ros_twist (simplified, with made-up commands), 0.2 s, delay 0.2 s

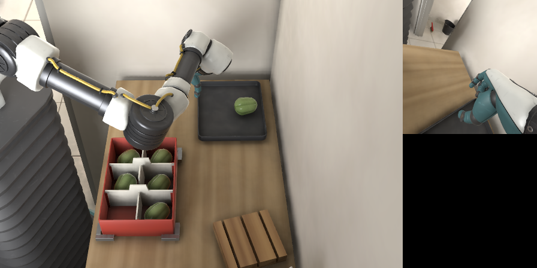R 396 -411 121, 10 4 -99, 41 91 8, 40, tips 15 9 124, 15 84 125, 6 43 74, -10 40 66, -21 39 59. Base. Camera -586 -919 1140, 60 29 -74, 42 -91 0

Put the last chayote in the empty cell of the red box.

twist: {linear: {x: 0.107, y: -0.193, z: -0.010}, angular: {x: 0.00, y: -0.04, z: -0.57}}
gripper: {position: 0.040}
thumb: {thumb_x: 0.000, thumb_y: 0.000, thumb_z: 0.000}
index: {index_x: 0.000, index_y: 0.000, index_z: 0.000}
middle: {middle_x: 0.000, middle_y: 0.000, middle_z: 0.000}
ring: {ring_x: 0.000, ring_y: 0.000, ring_z: 0.000}
little: {little_x: 0.000, little_y: 0.000, little_z: 0.000}
cmd_vel: {linear: {x: 0.000, y: 0.000}, angular: {z: 0.00}}
